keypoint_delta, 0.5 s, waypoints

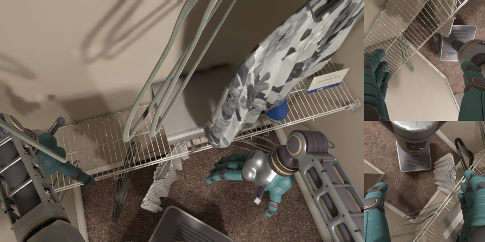R 208 1001 119, -31 93 -22, -81 -14 57, 202, tips 0 -119 232, 37 116 235, 0 116 235, -37 116 235. L -427 957 203, 0 100 0, 88 0 -48, 202, tips 0 120 232, 37 -117 234, 0 -117 234, -37 -117 234. Camera 2308, 0 93 36, 100 1 0

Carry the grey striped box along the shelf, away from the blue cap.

R526553509415497468480454530t500500500i500500500m500500500r500500500 L500500500
